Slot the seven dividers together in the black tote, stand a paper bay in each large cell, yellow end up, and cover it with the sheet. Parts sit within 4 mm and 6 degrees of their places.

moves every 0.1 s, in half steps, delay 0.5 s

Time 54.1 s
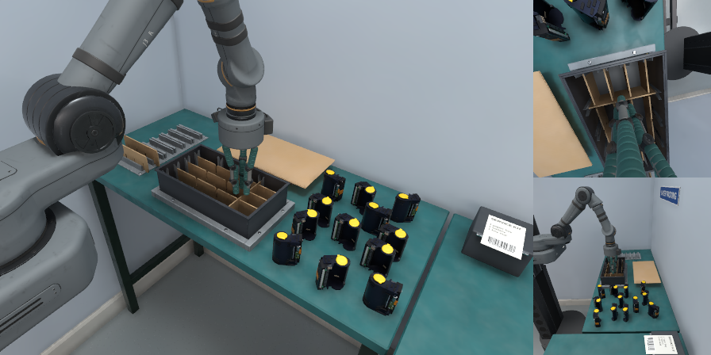C536 R486626423501600501489501401014e464503399

R433498549502538501500
R432500551500538500500
R432504551500538500500
R434504552500538500500
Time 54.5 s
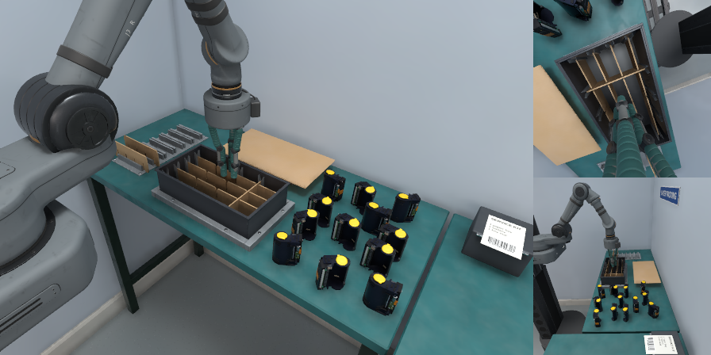C536 R476621431501600500469501405014e452501403

R433502549502538501500
R433502549502538501500
R433504549500538500500
R434504552500538500500
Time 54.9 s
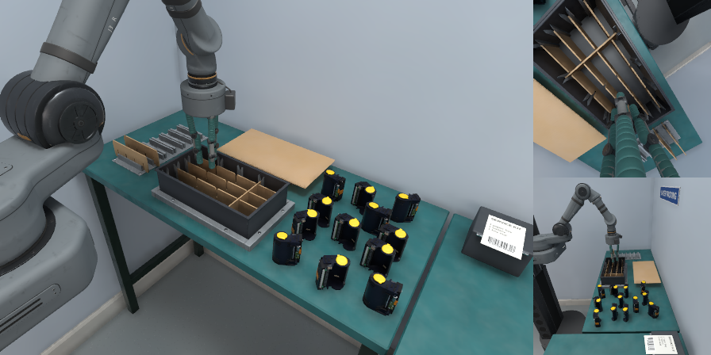C536 R459621443501600500440501420028e441502410

R434504552502538501500
R435504550502538501500
R433504549502538501500
R433504549502536501500
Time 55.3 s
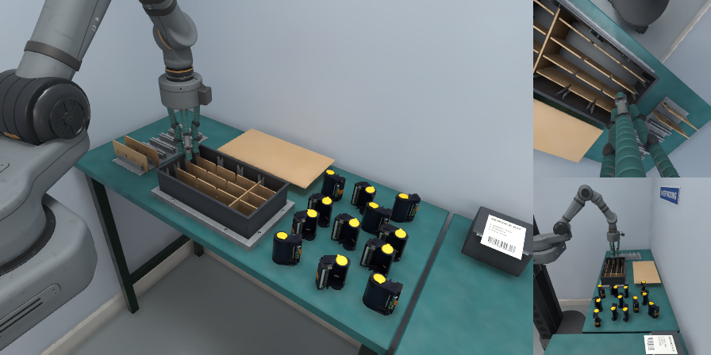C536 R447621453501600501422501437028e431505416

R435506550500536500500
R434506552500538500500
R435508550502538501500
R438512545502536501500
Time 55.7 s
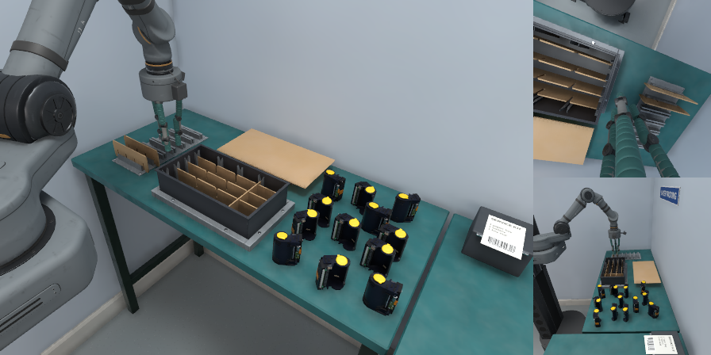C536 R432622464501600500407501462028e421509422

R450516539502528501500
R465518527502518501500
R483514515500510500500
hold
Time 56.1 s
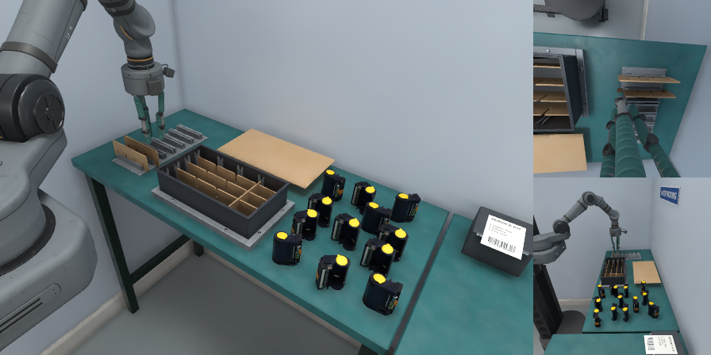C536 R416623476500600500400500493028e411516428

R499500502503502499500
hold
hold
hold
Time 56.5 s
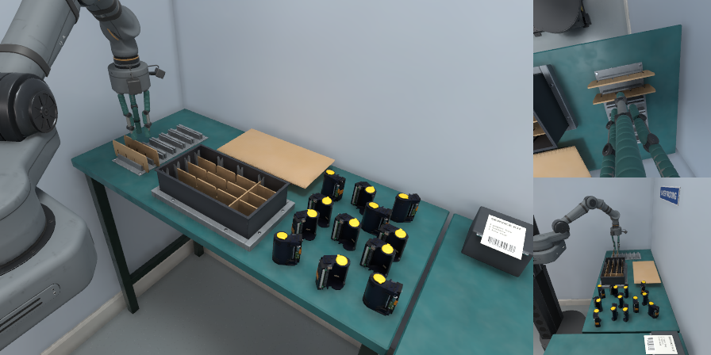C536 R408626482500600500400500508028e406523432

hold
hold
R501514498
R503526499
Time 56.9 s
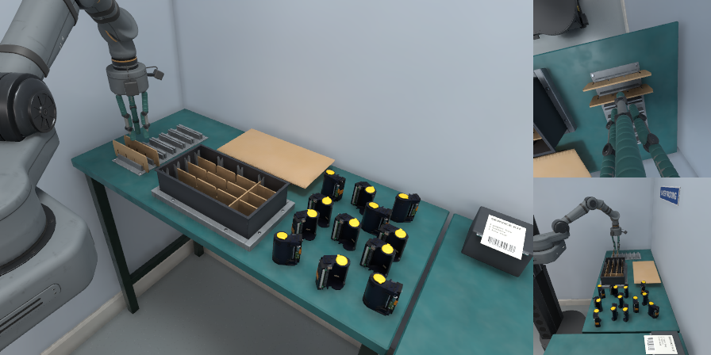C536 R407627482500600501400500510028e406522431

R502530501
R500524500
R500514500500498500500
hold
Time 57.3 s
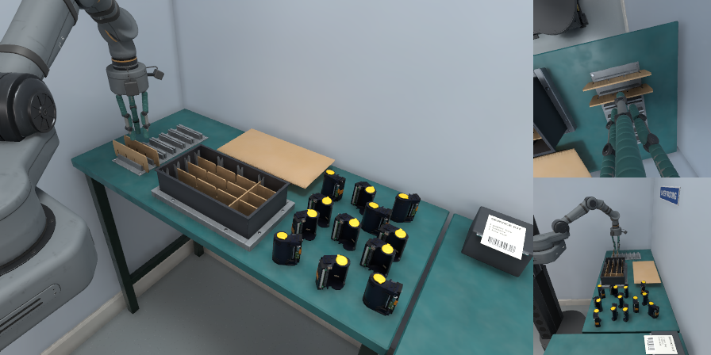C536 R408629482500600501400500510028e406523432

R500500500
R500500500500500500472
hold
hold
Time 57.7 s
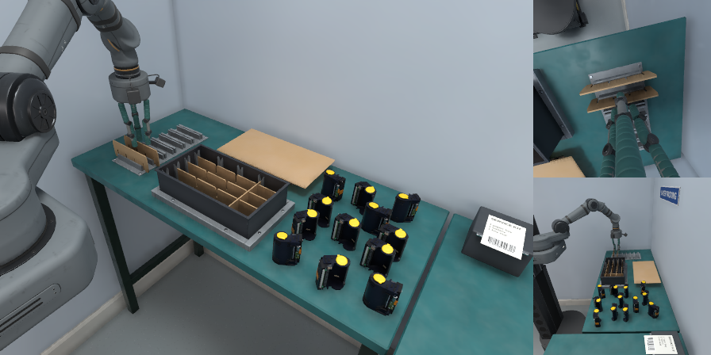C536 R408633482500600501400500509028e406526433

hold
hold
hold
hold
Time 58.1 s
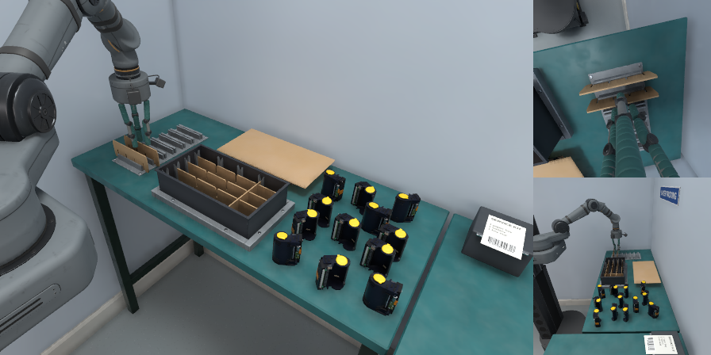C536 R408633482500600501400500509020e406526433

hold
hold
hold
R500478500
